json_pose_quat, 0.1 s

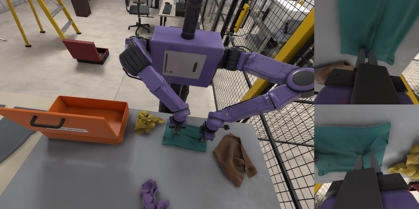R 320 21 887, 1 0 -100, 11 -99 1, 24. L 334 192 873, 0 0 -100, -100 1 0, 14. Base. Camera 748 -62 1657, -62 -5 -78, -14 99 4
{"right": {"position": [0.320, 0.021, 0.887], "rotation": [0.003, 0.998, 0.056, 0.003], "gripper": 0.024}, "left": {"position": [0.334, 0.192, 0.873], "rotation": [0.002, -0.704, 0.710, 0.000], "gripper": 0.014}, "base": [0.000, 0.000, 0.000]}

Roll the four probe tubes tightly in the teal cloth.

{"right": {"position": [0.314, 0.018, 0.905], "rotation": [0.002, 0.993, 0.118, 0.003]}, "left": {"position": [0.332, 0.192, 0.883], "gripper": 0.015}}
